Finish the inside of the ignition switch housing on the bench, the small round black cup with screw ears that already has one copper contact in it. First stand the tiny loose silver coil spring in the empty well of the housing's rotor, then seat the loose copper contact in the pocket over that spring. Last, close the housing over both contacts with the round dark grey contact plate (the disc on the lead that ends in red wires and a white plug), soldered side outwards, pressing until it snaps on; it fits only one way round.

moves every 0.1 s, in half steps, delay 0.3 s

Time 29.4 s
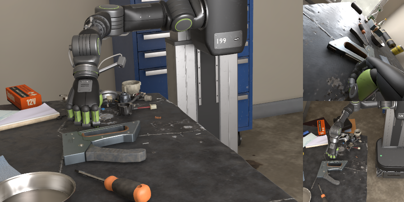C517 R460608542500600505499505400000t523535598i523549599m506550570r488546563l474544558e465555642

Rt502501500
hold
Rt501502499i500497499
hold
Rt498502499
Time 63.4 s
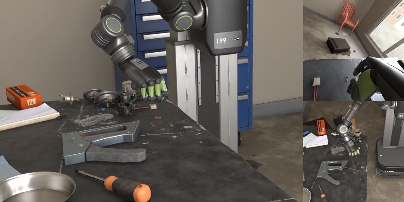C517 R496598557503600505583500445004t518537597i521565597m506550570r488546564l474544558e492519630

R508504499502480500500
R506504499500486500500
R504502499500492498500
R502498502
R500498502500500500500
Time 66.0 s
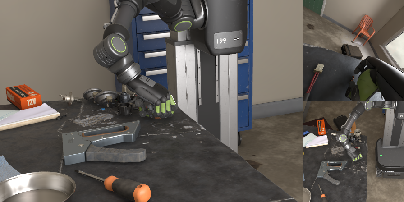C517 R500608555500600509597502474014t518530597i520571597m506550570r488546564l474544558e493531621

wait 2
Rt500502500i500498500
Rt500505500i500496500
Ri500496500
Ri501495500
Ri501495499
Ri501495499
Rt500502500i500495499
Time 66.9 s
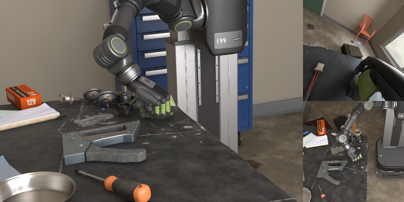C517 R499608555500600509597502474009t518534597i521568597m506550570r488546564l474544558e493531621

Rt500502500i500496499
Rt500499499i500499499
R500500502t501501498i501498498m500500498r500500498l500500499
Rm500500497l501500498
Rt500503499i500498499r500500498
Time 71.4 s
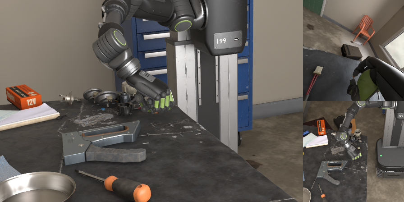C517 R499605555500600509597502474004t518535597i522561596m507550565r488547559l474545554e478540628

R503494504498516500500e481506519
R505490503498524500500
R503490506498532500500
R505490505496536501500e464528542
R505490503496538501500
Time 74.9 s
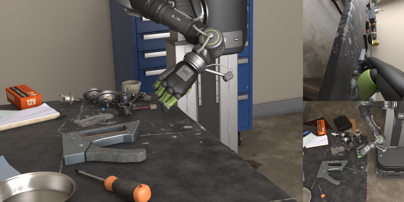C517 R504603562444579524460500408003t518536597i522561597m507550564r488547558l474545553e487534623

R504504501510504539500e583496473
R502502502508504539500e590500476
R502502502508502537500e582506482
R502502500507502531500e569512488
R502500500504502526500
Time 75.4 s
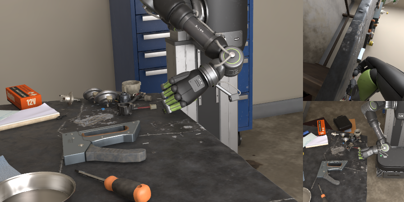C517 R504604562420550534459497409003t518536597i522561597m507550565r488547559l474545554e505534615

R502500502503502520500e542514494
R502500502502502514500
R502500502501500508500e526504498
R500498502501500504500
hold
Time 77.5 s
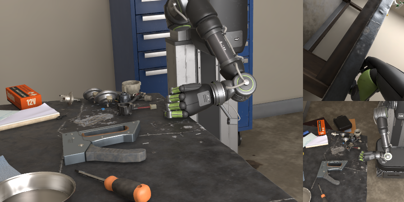C517 R504605562411522539458490410003t518536597i522561597m507550565r488547559l474545554e526537612

Rm500500501
Ri500499499l500499501
Rm500500501
Rt500501499
Rr500499501
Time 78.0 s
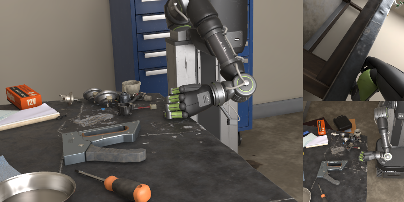C517 R504606562410523538459490410004t518535597i522561597m506550567r488547560l474545555e527538612

Rt500501500i500499500
Rt501500500i500500501r500501500
Rt500499500i500501500r500501499
Rt500498500i500502500
Rt500497500i500503500
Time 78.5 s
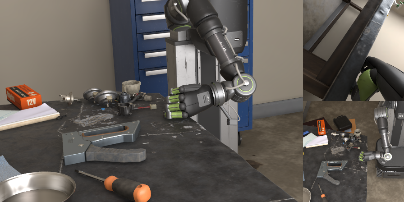C517 R504606562411523538459490410004t518535597i522561596m506550568r488546561l474544556e527538612

Rt500496501i500503500
Rt500491501i498509501m500500501r500499501l500500501
Rt500490501m500500502r500499502
Rt501491500m500500502r500499503l500500502
Ri500502500r500500502
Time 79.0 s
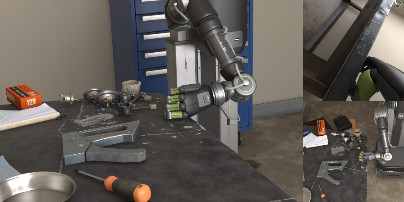C517 R504606562411523538459490410007t518534597i522564597m506550568r488547560l474544556e527538612

Rm500500501
hold
Rt501500500
Rt502501500
hold
Rt502502500
hold
Rt502502500
hold
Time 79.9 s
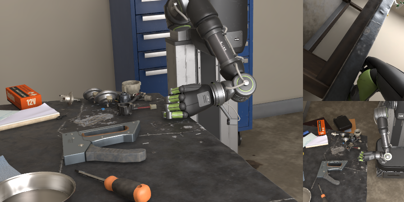C517 R504605562411523539458490410020t518524597i520572598m506550570r488546563l474544558e527538612

Rt501503500i500497500
R504496501t500505500
R508494499t500505500
R514488498t500505500
R514482498t500500499i500499500
R512480498499500496500i500498499m500500499l500500499
R508482499499500490500t500501500i500499500m500500501l501500500
R502484500495498481500t500500501i500499499m500500499
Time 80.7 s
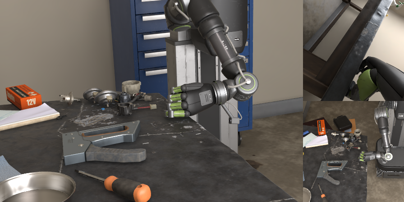C517 R506604562410523538459490410012t518531597i520569598m506550570r488546563l474544558e527537612

R500484502494498473500t500501501i500501500m500500501l500500501
R498482502493496467500t500501500
R498482502494496462500
R499482504492496461500e433460526
R499484504490498461500
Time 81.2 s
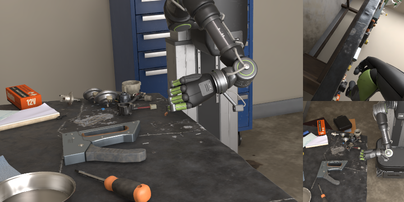C517 R507601561415537537458494409011t518531598i521568597m507550570r488546563l474544558e524531614

R497488505488498461500
R495494505486498462500
R493496505484500462500
R493498505482502462500
R492496503482500462500e427502537
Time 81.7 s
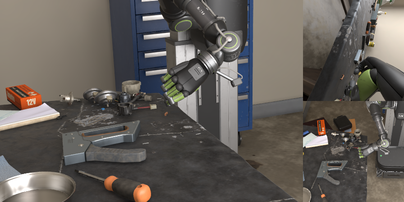C517 R506598562431566530460500408011t519532597i521569597m506550571r488546563l474544558e508522621

R493496505483500464500
R493498505484500464500
R495498505484500462500
R495498505484500462500
R495498505484500464500e432538547
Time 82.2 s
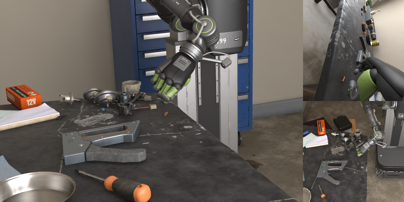C517 R505599562456588518460499408011t519532597i521569597m506550571r488546563l474544558e491520630

R496500503488500473500e445542535
R500500502491500481500e453552523
R506500501494498487500e447596512
R500500502494500489500e443644513
R494500503494502487500
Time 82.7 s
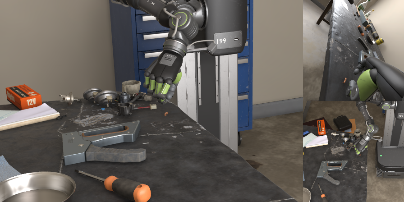C517 R504599562484598507461500408011t519532597i521569597m506550571r488546563l474544558e474528641

R492500503494502489500
R496498503
R500498502500500498500
hold
hold
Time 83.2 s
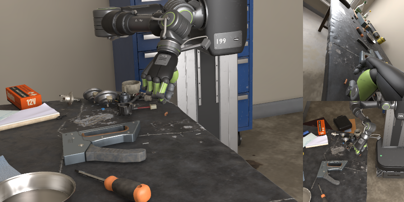C517 R504599563495600502461500408011t519532597i521569597m506550571r488546563l474544558e464557644

R500500500
hold
hold
R502500500
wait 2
R500500500
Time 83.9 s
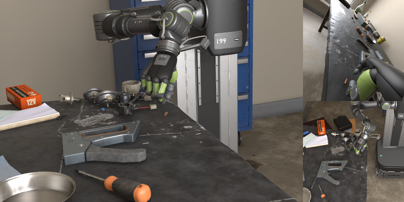C517 R504599563495600502461500408011t519532597i521569597m506550571r488546563l474544558e463559645

R502506500502496498500
R502512500505490493500e499526506
R500518498507484491500e498530510
R498520498509482491500e498524510
R500518500507486493500e499514506
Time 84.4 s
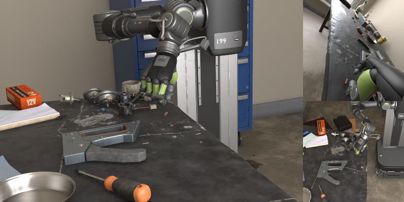C517 R504600562496600502461500408011t519532597i521569597m506550571r488546563l474544558e463560645

R502514500503492495500e499510506
R502514502e499502504
R502512500e498496502
R502510502e498498502
R502506500e498496502
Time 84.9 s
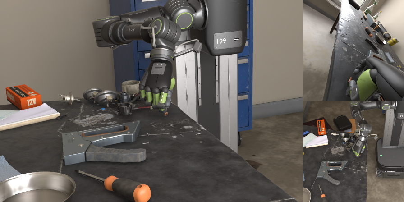C517 R504605562502600508473508404011t519532597i521569597m506550571r488546563l474544558e463564647

R500504502e498494502
R500504502
hold
hold
R502498500
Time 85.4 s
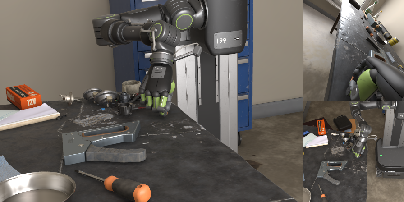C517 R504607562502600508473508404011t519532597i521569597m506550571r488546563l474544558e463563647

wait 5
R502498502
hold
hold
hold
Rt500505500i501495500
hold
hold
Ri500495499
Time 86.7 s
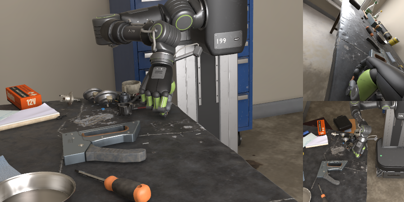C517 R504607562502600508473508404011t519532597i521569597m506550571r488546563l474544558e463563647

Ri500495499
Rt500499500i500497499
Rt500499499i500500499m500500499l500500499
Rm500500498r500500499l500500498
Rt500502499i500498499r500500498
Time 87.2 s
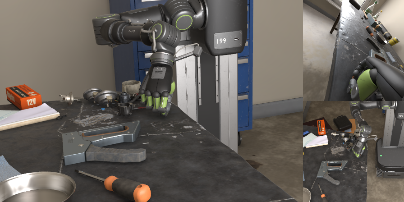C517 R504607562502600508473508404003t519536598i521562597m507550571r488546563l474544558e463563647

Rm500500498l500500498
Rm500500498
Rt500504501i500497500m500500502r500500502l500500502
Rt500504501i501496500
Rt500504500
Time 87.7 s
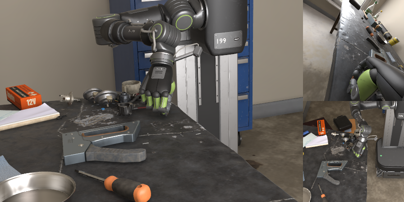C517 R504607562502600508473508404002t518536597i522560596m507550569r488546562l474544556e463563647

Rt500501500i500499500
Rt500502499i500499499m500500499r500500499l500500499
Rt500502499i500499499m500500498r500500498l500500498
hold
Rm500500498
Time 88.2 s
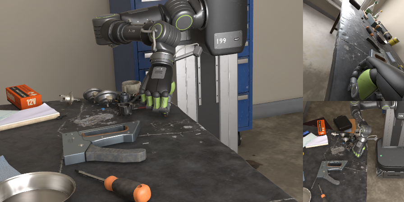C517 R504607562502600508473508404000t518540597i523556595m507550571r488546563l474544558e463563647

Rr500500499
Rl500500499
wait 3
R502496502
R502494502
R502492500
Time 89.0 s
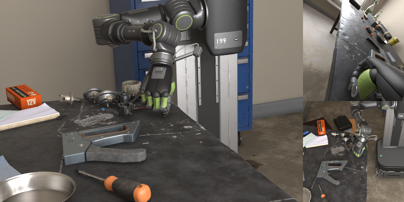C517 R504607562502600508473508404000t518542597i523556595m507550568r488546561l474544556e463563647

R500490500
R500486500
R500486502
R502490502
hold
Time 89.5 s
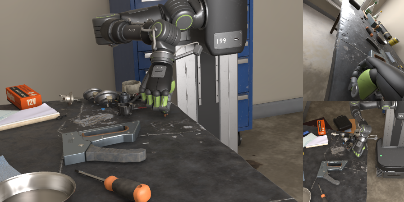C517 R504606562502600508473508404000t518542597i523556595m507550568r488546561l474544555e463563647

hold
hold
R500498500i500501500
R500498498502502500500t500497500i499505501m500500501r500500501l500500501
R500498498502504500500t500492500i498511502m500500502r500500502l500500502
R500500498502504500500t500491501i498511502m500500503r500500503
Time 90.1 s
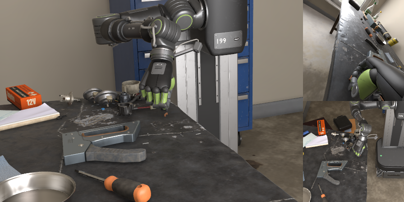C517 R504604562502600508473508404000t518542597i523556595m507550568r488546561l474544555e463562647

R500500498502504500500r500500502l500500502
R499500496504504497500
R499500496
R500500498502504500500
hold
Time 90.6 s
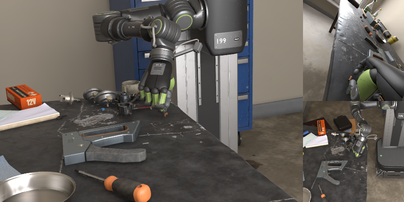C517 R504604562502600510470510405008t518534597i521567597m507550571r488546564l474544557e463560646

R502498500502502500500
hold
hold
hold
R502506502
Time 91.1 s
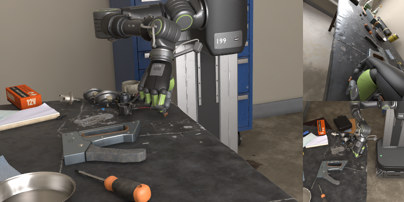C517 R504605561504599512468512406010t518533598i521568597m507550571r488546564l474544558e463558645

R502512502
R502512502
R502508500500498500500
R504506499
R502506502
hold
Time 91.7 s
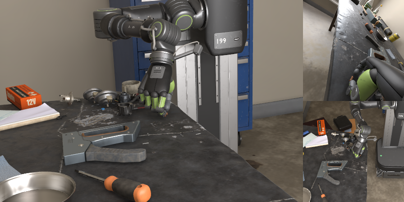C517 R504606561504599512468512406010t518533598i521568597m507550571r488546564l474544558e464558645

hold
R502498500
hold
hold
hold
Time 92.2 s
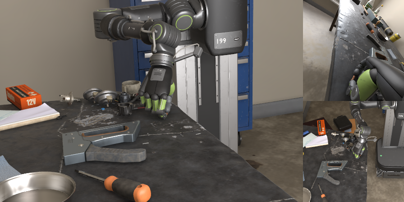C517 R504608561504599512469513406010t518533598i521568597m507550571r488546564l474544558e464558645

Rt500505500i501495500
hold
Ri501495499
Ri500495499
Rt500497499i500499499
Rt500498498i500499499m500500498r500500499l500500499
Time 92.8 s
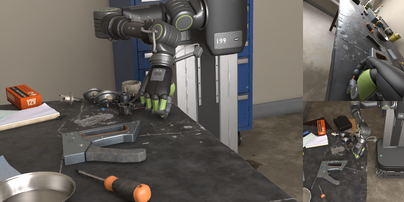C517 R504608561504599512469513406007t518535598i521566597m507550571r488546564l474544558e464557645

Rt500501498i500498499r500500498l501500498
Rm500500498
Rt500501500m500500498r500500498
Rl500501499
hold
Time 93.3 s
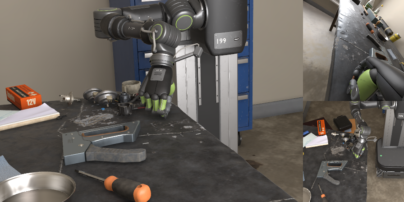C517 R504608561504599512469513406004t518535596i522562596m507550569r488546563l474544557e464557645

hold
hold
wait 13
R502496502
R502494502
R502488500
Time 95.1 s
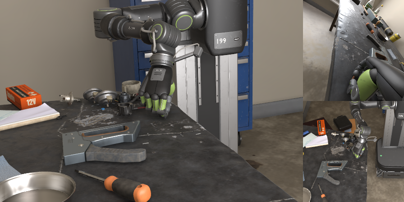C517 R504608561504599512469513406004t518535597i522562596m507550568r488546561l474545556e464557645

R500486500t500502500
R500488500498496500500
R500494502500492500500
R502498502500486500500t501502499
R502496500500482500500i500498500
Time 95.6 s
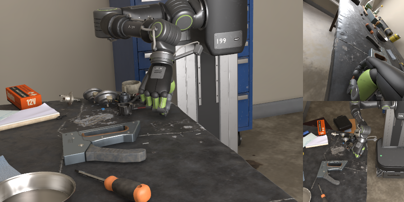C517 R504606561504599512469513406004t518535597i522562596m507550568r488546561l474545556e464557645

R502494500500476500500
R502494500500470500500i500498499
R502494500500464500500
R502494500500460500500
R502492500500458500500
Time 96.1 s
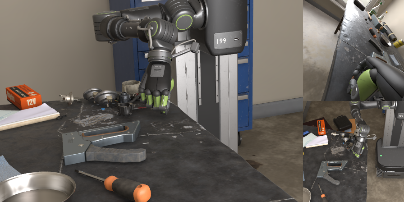C517 R504605561503599512479512403003t519536597i522562597m507550568r488546561l474545556e463560646

R502494500500458500500
R502494500500458500500e498496502
R502494500500460500500
R502496500500460500500
R502498500498460500500
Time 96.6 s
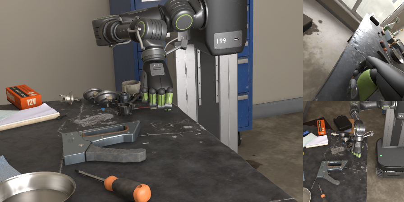C517 R504604561498599512515513402003t519535597i522561596m507550568r488546561l474545556e463564648

R502500500500458500500
R502502502500460500500
R502502502500460500500
R502502502500460500500
R502500500500458500500
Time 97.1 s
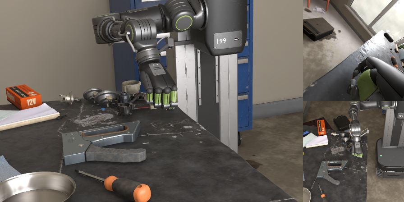C517 R504603560494599511545512412003t519535597i522561596m507550568r488546561l474545556e463562647

R502500500500458500500
R502498500500464500500
R502500502500470500500
R502500502500474500500
R502500502500478500500
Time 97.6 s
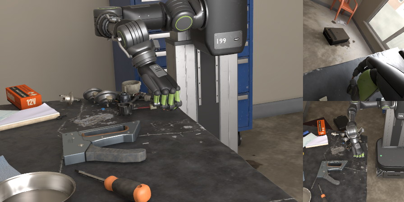C517 R504604560491599508576512436003t519535597i522561596m507550568r488546561l474545556e464555644

R502498502500486500500
hold
hold
hold
R502506500500500502500t500502499i500499500
